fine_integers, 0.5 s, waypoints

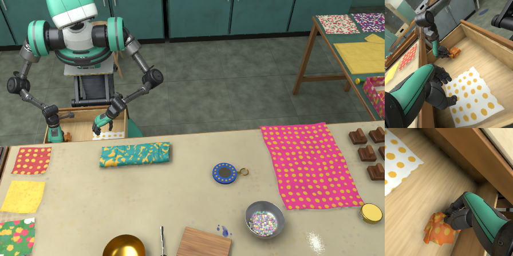R 442 -140 725, -35 0 -94, 94 0 -35, 0, tips 13 39 124, 22 48 125, 4 49 125, -13 47 122, -28 49 110. L 459 104 829, -1 0 -100, 1 100 0, 40, tips 15 -19 124, 21 -74 125, 4 -75 125, -13 -75 121, -27 -77 110. Base. Camera 1759 421 2270, -66 8 -75, 10 99 1
44167,-13966,72525,-20296,-20292,3607,0,1324,3904,12432,2201,4814,12498,434,4937,12471,-1289,4685,12205,-2756,4928,10958,45878,10439,82936,-125,-31364,-4,4034,1497,-1907,12397,2085,-7431,12508,402,-7452,12535,-1276,-7537,12144,-2735,-7709,10961,0,0,0

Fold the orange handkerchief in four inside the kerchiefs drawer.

44443,-14019,72554,-20485,-20494,3219,34,1586,3909,12231,2126,5641,12493,428,5947,12475,-1288,6215,12352,-2815,6207,11006,45869,10437,82941,-124,-31364,-6,4039,1507,-1897,12398,2081,-7437,12506,406,-7459,12531,-1273,-7543,12140,-2729,-7728,10960,-1,-6,-2
